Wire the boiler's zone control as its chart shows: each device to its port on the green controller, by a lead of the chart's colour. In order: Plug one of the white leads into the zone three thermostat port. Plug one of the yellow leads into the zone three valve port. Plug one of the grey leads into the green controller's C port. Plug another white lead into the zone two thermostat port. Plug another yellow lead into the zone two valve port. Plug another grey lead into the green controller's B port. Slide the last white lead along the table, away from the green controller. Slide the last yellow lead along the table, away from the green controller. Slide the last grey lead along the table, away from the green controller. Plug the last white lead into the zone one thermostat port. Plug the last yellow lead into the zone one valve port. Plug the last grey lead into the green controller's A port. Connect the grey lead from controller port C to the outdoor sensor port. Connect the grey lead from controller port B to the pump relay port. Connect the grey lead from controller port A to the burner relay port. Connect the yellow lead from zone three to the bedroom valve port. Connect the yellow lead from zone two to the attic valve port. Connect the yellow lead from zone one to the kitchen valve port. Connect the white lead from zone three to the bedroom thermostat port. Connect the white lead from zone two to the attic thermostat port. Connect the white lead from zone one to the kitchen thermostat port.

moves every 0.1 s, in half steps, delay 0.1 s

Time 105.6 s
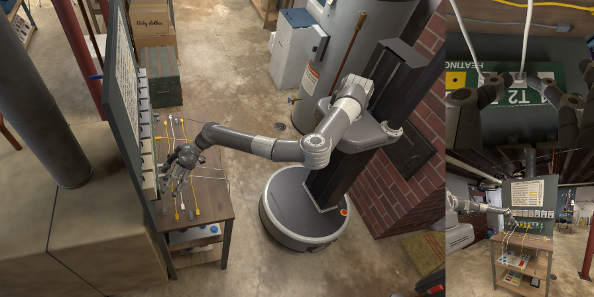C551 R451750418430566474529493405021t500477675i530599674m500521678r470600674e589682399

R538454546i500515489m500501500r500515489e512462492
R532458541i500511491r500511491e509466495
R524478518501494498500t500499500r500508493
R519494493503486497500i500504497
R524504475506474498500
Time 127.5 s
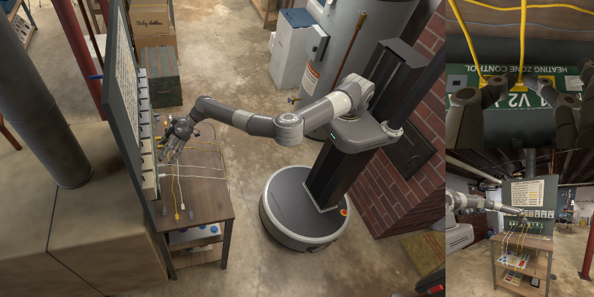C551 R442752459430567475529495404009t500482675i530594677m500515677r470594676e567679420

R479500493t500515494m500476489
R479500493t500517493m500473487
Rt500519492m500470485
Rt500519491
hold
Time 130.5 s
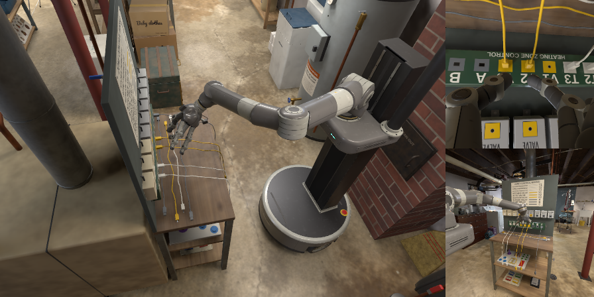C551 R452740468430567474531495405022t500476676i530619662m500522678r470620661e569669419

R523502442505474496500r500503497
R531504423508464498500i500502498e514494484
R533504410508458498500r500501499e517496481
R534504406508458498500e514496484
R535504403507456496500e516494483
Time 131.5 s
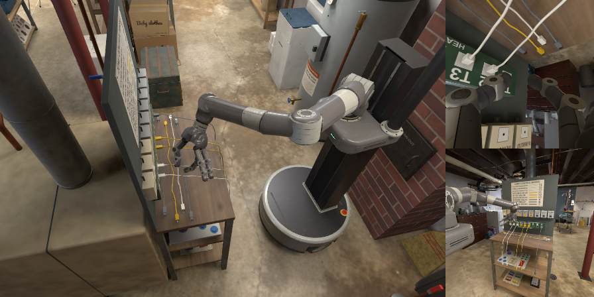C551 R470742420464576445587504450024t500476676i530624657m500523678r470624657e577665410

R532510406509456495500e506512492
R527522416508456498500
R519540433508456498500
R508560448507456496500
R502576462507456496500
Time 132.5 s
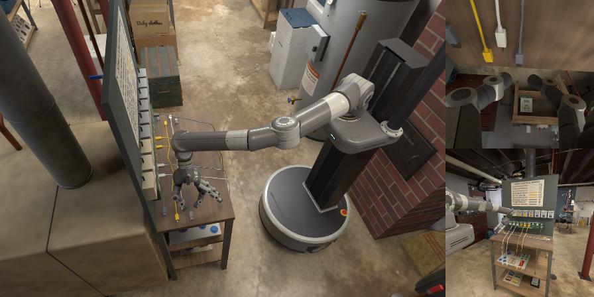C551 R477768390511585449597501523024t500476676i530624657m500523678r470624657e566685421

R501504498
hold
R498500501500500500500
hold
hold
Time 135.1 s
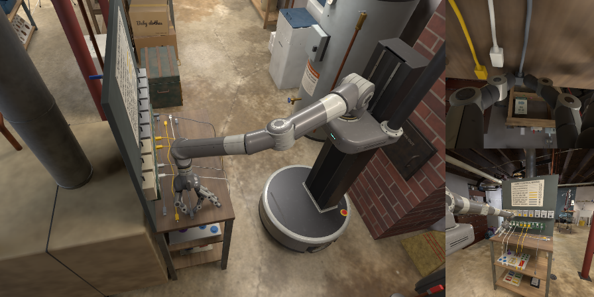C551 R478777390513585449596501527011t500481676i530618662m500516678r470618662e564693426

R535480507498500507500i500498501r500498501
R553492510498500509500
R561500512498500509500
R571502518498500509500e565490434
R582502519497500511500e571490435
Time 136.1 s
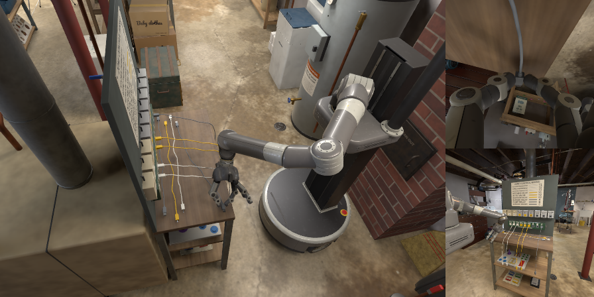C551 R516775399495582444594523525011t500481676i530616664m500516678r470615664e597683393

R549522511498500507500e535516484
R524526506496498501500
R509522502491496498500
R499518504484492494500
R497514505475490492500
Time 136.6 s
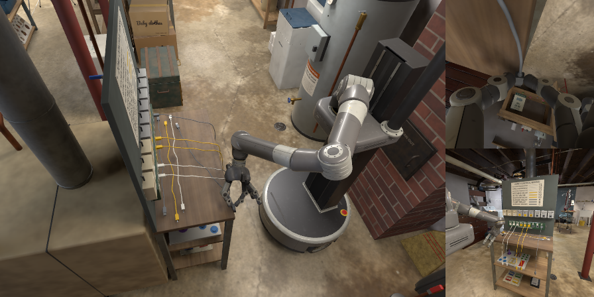C551 R525780401493579438593528525011t500481676i530616664m500516678r470615664e604685390

R497514505471490491500
R497512503471488493500
R498510501480492495500
hold
R499506498
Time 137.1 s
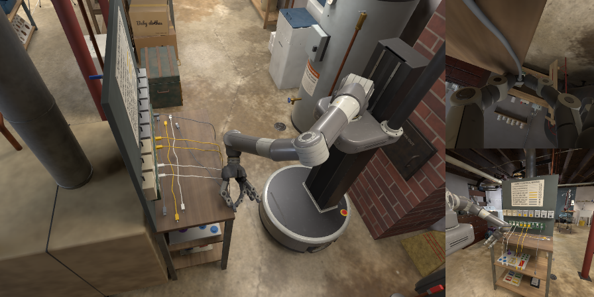C551 R525782402502563422592529526011t500482676i530616664m500516678r470615664e585683401

hold
hold
Rt500508497i500499501m500488496r500500501
Rt500515494i500495504m500477490r500496503
Rt500522490i500493505m500467483r500492505
R499504498t500522490i500492505r500492505
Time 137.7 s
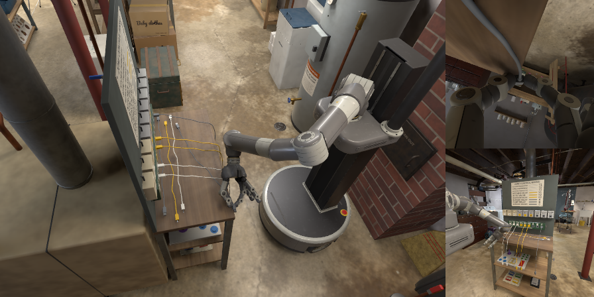C551 R525782401502563422592529527010t500482676i530615665m500515678r470615665e585683402

R500498500i500492505r500492505
R502488499i500492505r500492505
R499476498t500519492i500492505m500473487r500492505
R499468498t500514495i500491504m500481492r500491504e505484496
R498462492499500498500t500510496i500493503m500486494r500493504
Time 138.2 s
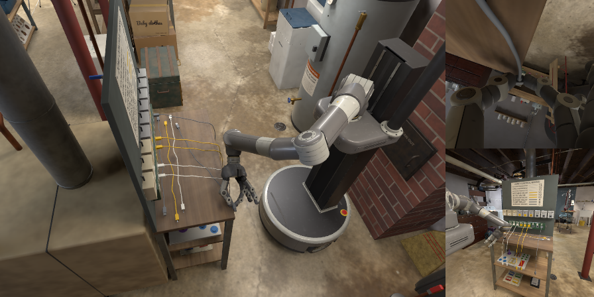C551 R525779401503563422592529527008t500483675i530602673m500514678r470602673e585680401

R495456483501502496500i500495502m500485494r500495502
R493442473503504495500i500497501r500497501
R491426461502504493500t500511496i500498501m500483493
R490416455502504493500e533442485
R487412454502506493500t500514495m500480491r500501500e536446486
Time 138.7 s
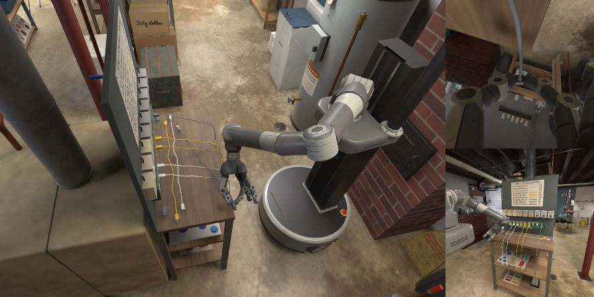C551 R523764395503564423594525525009t500482676i530594676m500515678r470594676e590669398

R489410453502506491500t500516493m500477489e533444491
R489408451502506491500t500518492i500501500m500473487e532440495
R489408451502506491500t500519491m500470485e532444497
R489408453502506493500t500521490m500468483e531448500
R489408453502506493500e530450502
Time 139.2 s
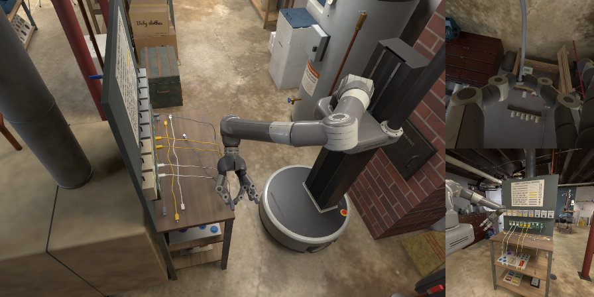C551 R520739382504566425597517519008t500483675i530595676m500515678r470595676e599654396

R487408454502506491500i500499500e526452505
R487408454502506491500e521456509
R487408452502506493500
R489408451502506493500
R489408453502506491500
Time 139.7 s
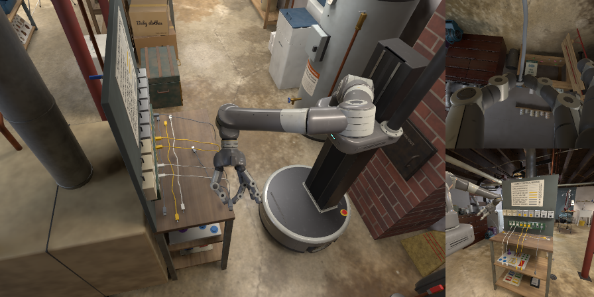C551 R516713369504567426599509513008t500483675i530594676m500515678r470595676e606641398

R487408454502506491500e508470512
R487408454502506493500e506472513
R489410451502506493500e501470518
R489408453502508493500e495472520
R487410460502508493500e491476521
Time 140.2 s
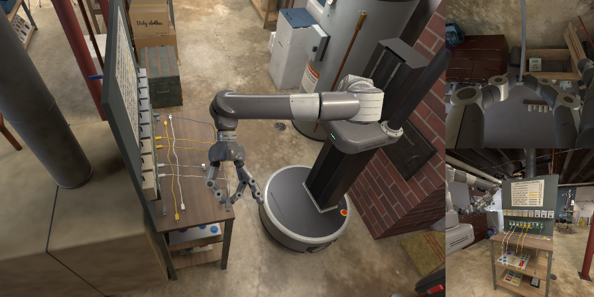C551 R513687355505569428600501508008t500483675i530594676m500515678r470595676e608631402

R487414468500508494500e487478522
R485426490500512494500
R480436518499516496500
R478450548499520498500t500515494i500499500m500475489r500498500
R475460573499526498500t500513495m500479491
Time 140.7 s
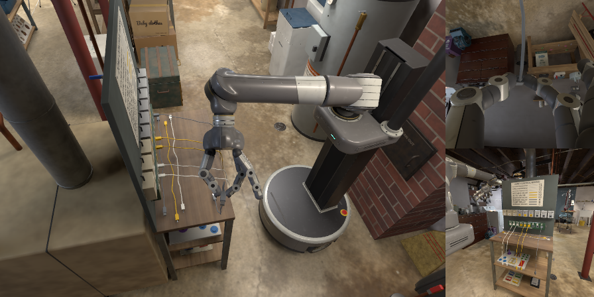C551 R509665350501570429600494497008t500483675i530594676m500515678r470595676e606624408

R474468588498528501500t500510496i500499501m500483493e519476509
R474468592498526501500t500509497m500484494e515480508
R472470593500526500500t500512496i500501500m500481492r500501500e510482512
R470470593502528499500t500514494m500478490e508482512
R472470593502528499500t500517493m500475488r500501500e506484513
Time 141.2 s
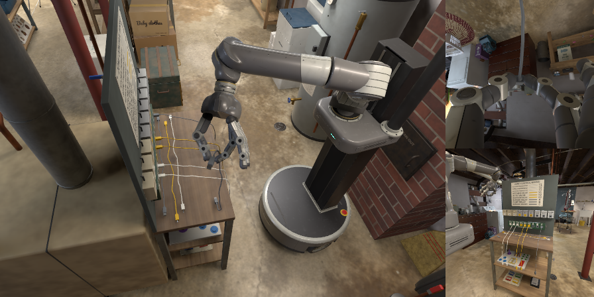C551 R501655374484570430596494472009t500483676i530593677m500515678r470593676e610618412

R474470592500528500500t500514494m500478490e501486512
R474472586500526500500t500512495i500499500m500480491r500499500
R477476573502522499500t500509496m500484493
R484482554502516499500
R489488536501510502500i500501500r500501500
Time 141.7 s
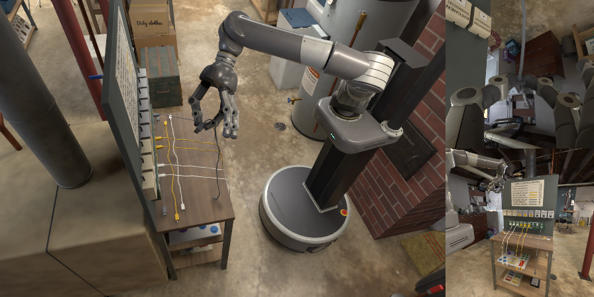C551 R493648398467570436586493449009t500483676i530593677m500515678r470593677e610614416

R493492519501506502500t500510496
hold
R500500500
hold
hold
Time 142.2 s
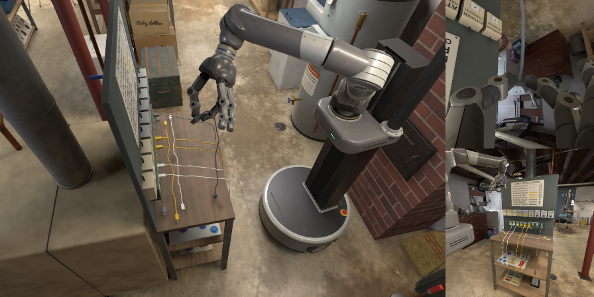C551 R492646403464570438583494444009t500482676i530594677m500515678r470594676e610613417

hold
R500488500
R500470500
R501446502e497486518
R503428503e497482526
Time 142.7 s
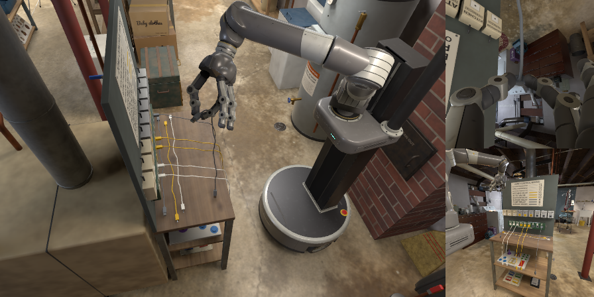C551 R492643403464570438583494444009t500482676i530594677m500515678r470594676e610612418

R508418506e499474534
R513416511e501472535
R518432514500500500500
R523456516
R526478520
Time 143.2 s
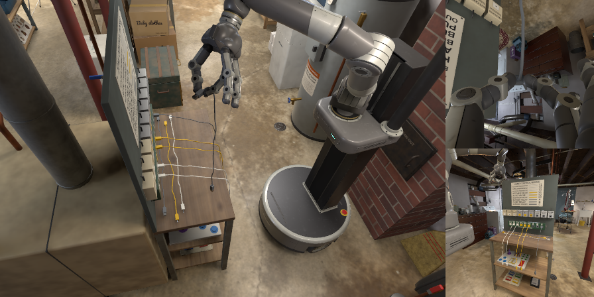C551 R494622406463570439583494444009t500482676i530594677m500515678r470594676e610605426

R528494527
R528500534
R528500540
R526500549
R526502555
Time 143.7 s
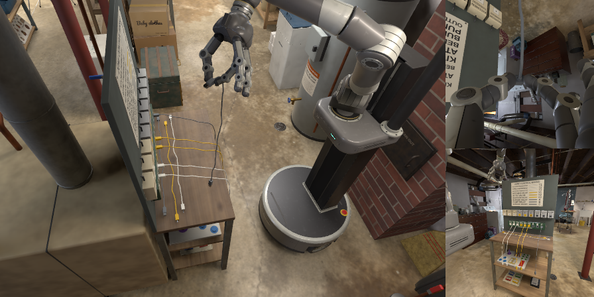C551 R502619414463570439583494444009t500482676i530594677m500515678r470594676e617601428

R527502561
R527502569t500511496m500483493e507488517
R525502576
R525504582t500513495i500501499m500479491r500501500
R524504589t500515494m500476489
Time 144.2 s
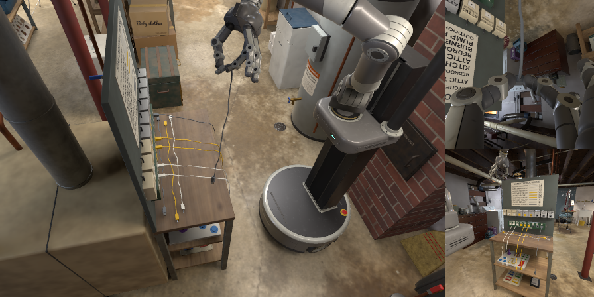C551 R510620432463570439583494444009t500482676i530594677m500515678r470594676e621597433

R522502594t500513495i500500499m500479491r500499500
R516502595t500515494m500476489r500499500
R509504599t500517493m500473487e478486548
R503504601t500519491m500470485e471488552
R499504602t500521490m500467483e470490558
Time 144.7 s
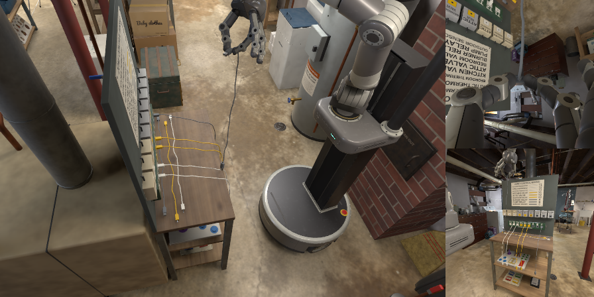C551 R515621458464570438583494444009t500483676i530594676m500515678r470594676e619592444

R498504598e470494556
R496502592
R494502585
R495504578
R497504571t500519492i500500501m500471485
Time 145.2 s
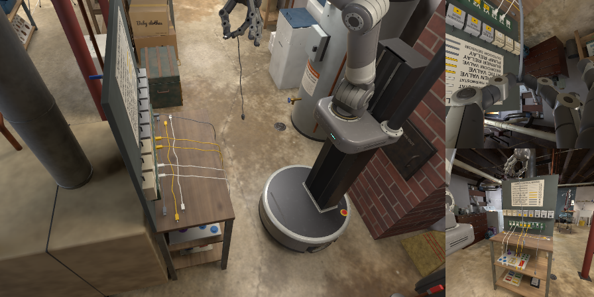C551 R514622484464570438583494445008t500483675i530594676m500515678r470594676e610591461

R497504565t500520491m500469484
R495506557t500515494i500499501m500476489r500499500
R493510552502504499500t500509497i500497501m500484494r500498501
R489528542502508499500i500499500r500499500e471514506
R485548535500510500500r500501500e464518491
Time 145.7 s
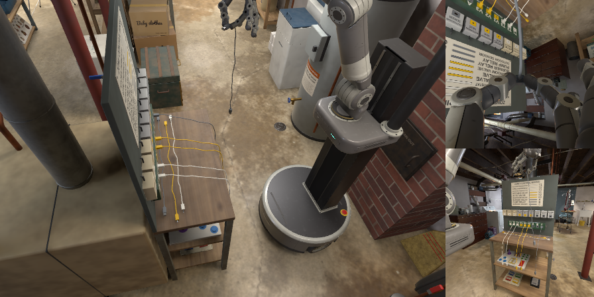C551 R513624502464570439582494444009t500483676i530593677m500515678r470593677e603592472

R478572527500514500500i500502499m500484493e461524478
R475590523500518500500e457530464
R473598514502520499500t500511495m500482492
R471600508502522499500t500513495m500479491
R469602502502522499500t500515494m500476489
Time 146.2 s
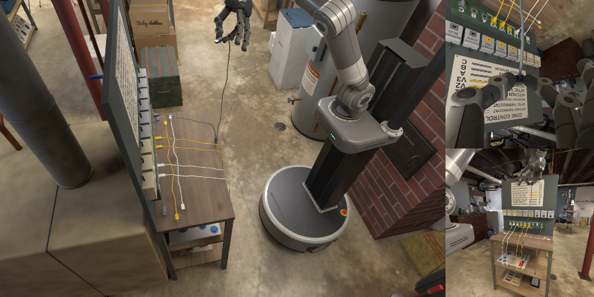C551 R507645510456570444574493433009t500482676i530594676m500515678r470594677e592600466

R469602500502520499500t500517493m500473487e451550451
R466600497502516499500t500519491m500470484e451554458
R465600493502516499500t500521490m500467482e454554463
R465600495500516500500e457554466
R464600496500514500500e459556472
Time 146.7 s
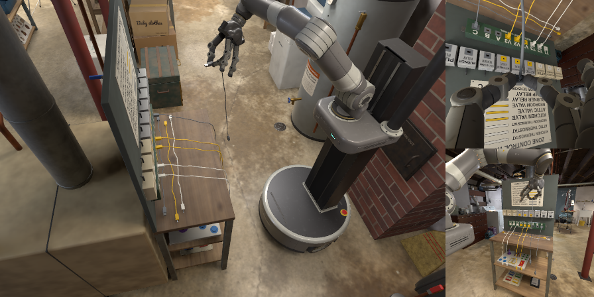C551 R497673510447571453561493421008t500483675i530594676m500515678r470594677e578613455

R464600496502514499500e462558475
R463600494502514499500e464560475
R463598494500514500500e464560477
R462598496500514500500e467562480
R459596495501514502500e471564479
